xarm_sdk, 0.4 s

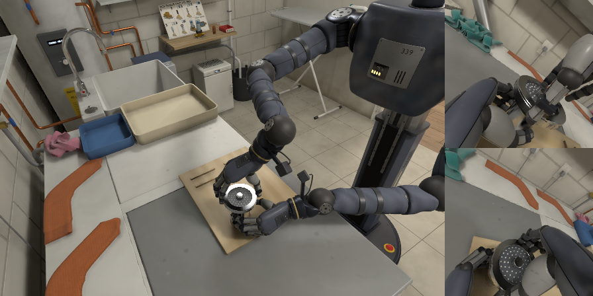R 649 -31 127, 0 1 -100, 89 -45 0, 87, tips 14 -4 124, 21 98 125, 3 98 125, -12 94 121, -27 95 107. L 649 -29 69, 39 -88 -28, -91 -41 0, 46, tips 16 -16 125, 21 -77 125, 4 -78 126, -12 -77 121, -27 -72 109. Base. Camera 904 351 684, -38 -67 -64, -84 54 -8
right.set_servo_cartesian([649.2, -31.0, 126.9, -179.9, -0.6, 63.3])
right.set_gripper_position(771)
right.move_thumb(13.7, -3.9, 124.2)
right.move_index(21.3, 98.3, 125.2)
right.move_middle(3.4, 98.1, 125.3)
right.move_ring(-12.3, 94.3, 121.1)
right.move_little(-27.5, 94.9, 106.6)
left.set_servo_cartesian([648.7, -29.4, 68.5, -179.9, -73.8, -66.0])
left.set_gripper_position(410)
left.move_thumb(16.5, -16.1, 124.5)
left.move_index(21.1, -77.0, 125.3)
left.move_middle(4.3, -77.8, 125.5)
left.move_ring(-12.3, -76.6, 121.4)
left.move_little(-26.9, -71.5, 109.3)
base.move(0.0, 0.0, 0.0)

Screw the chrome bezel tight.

right.set_servo_cartesian([650.2, -30.5, 127.3, -180.0, 0.0, 28.2])
right.set_gripper_position(655)
right.move_thumb(13.9, -3.1, 124.3)
right.move_index(21.2, 97.7, 125.3)
right.move_middle(3.6, 98.3, 125.3)
right.move_ring(-12.3, 94.9, 121.2)
right.move_little(-27.5, 95.5, 107.2)
left.set_servo_cartesian([647.6, -30.6, 68.6, -180.0, -74.0, -66.0])
left.set_gripper_position(279)
left.move_thumb(16.8, -52.5, 113.5)
left.move_index(20.7, -54.2, 120.3)
left.move_middle(4.0, -64.2, 122.5)
left.move_ring(-12.1, -72.7, 121.2)
left.move_little(-27.7, -70.7, 109.2)
base.move(-0.1, 0.0, 0.0)
